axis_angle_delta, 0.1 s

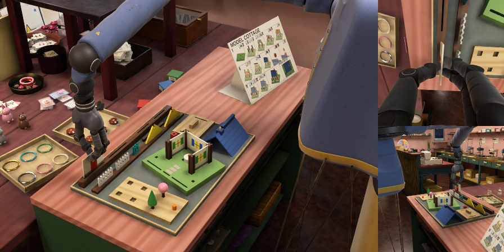R 827 190 115, 0 -1 -100, -98 20 0, 0, tips 0 -9 176, 15 11 177, -15 11 178. Camera 95 1303 1107, 27 -78 -57, -94 -33 0

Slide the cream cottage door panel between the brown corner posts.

position: -1.8 -0.8 2.3; rotation: 0.00 0.01 -1.00 5.6; thumb: 0.0 2.0 -1.1; index: 0.0 -1.5 -0.7; middle: 0.0 -1.6 -0.7
